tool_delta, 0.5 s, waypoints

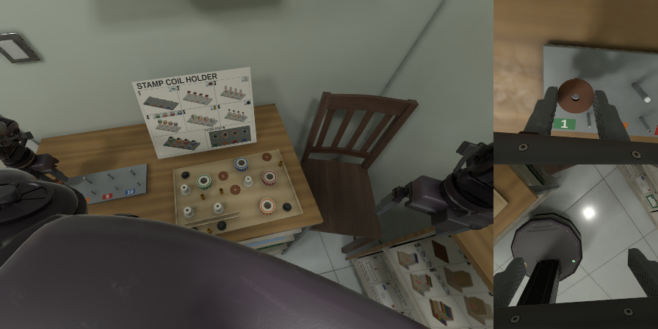R 345 434 134, 0 100 0, 93 0 -38, 110. L -672 656 343, 0 100 0, 98 0 22, 38. Base. Head 22 58. Camera 727, 0 85 53, 100 0 0

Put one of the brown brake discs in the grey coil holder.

R500500501500500500500 L500500512500500500462 B500500500
